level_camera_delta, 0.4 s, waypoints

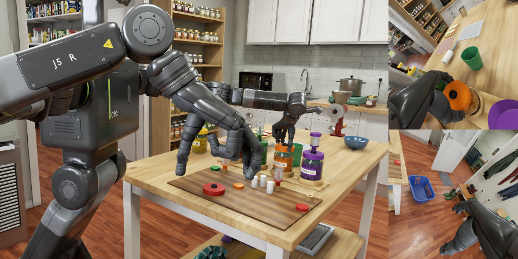R 37 165 471, 0 100 0, 100 0 1, 91, tips 15 -6 124, 24 100 125, 6 100 125, -10 41 66, -21 39 60. L 395 346 1300, 1 100 0, 14 0 -99, 73, tips 15 -5 124, 24 -93 126, 6 -93 125, -9 -40 61, -21 -39 55. Base. Camera 480, 1 21 98, 100 -3 0

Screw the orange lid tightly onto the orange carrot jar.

R499499501500500500501t500500500i500500500m500500500r500500500l500500500 L499503502500581500485t502467495i499518500m500518498r499500497l500499498 B500500500
